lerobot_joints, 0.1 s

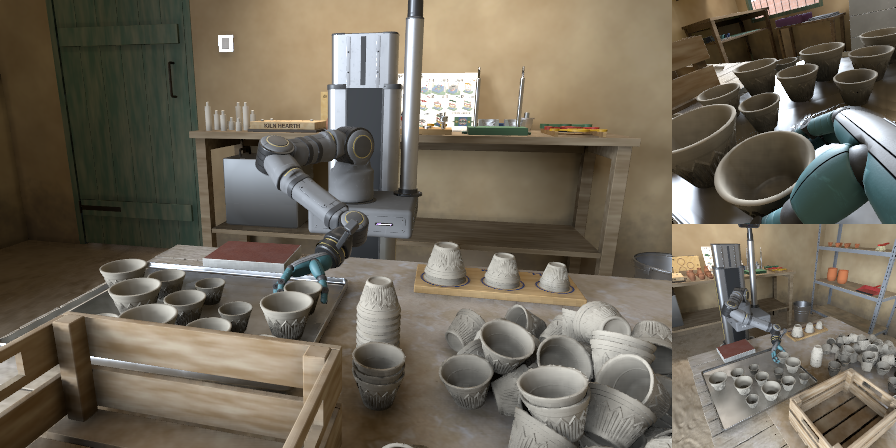R joints 44 90 64 105 16 -79 2, 616 13 29, 82 21 -53, 25 -97 0, 66, tips 13 0 105, 18 78 105, 3 79 105. Torso joints 244. Base. Camera 1384 247 379, -95 -21 -25, -22 98 0
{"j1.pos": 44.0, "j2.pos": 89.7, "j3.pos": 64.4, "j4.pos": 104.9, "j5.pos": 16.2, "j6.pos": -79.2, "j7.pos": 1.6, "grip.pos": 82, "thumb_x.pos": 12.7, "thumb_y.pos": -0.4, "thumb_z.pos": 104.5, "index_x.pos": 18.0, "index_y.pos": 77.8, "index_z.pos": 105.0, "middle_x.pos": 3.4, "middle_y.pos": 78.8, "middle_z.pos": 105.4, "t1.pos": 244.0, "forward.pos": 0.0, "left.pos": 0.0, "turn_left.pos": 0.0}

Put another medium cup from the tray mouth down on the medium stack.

{"j1.pos": 44.0, "j2.pos": 89.6, "j3.pos": 64.4, "j4.pos": 105.0, "j5.pos": 16.1, "j6.pos": -79.3, "j7.pos": 1.6, "grip.pos": 70, "thumb_x.pos": 12.6, "thumb_y.pos": 3.7, "thumb_z.pos": 104.5, "index_x.pos": 18.1, "index_y.pos": 72.4, "index_z.pos": 105.0, "middle_x.pos": 3.4, "middle_y.pos": 73.8, "middle_z.pos": 105.4, "t1.pos": 244.0, "forward.pos": 0.0, "left.pos": 0.0, "turn_left.pos": 0.0}
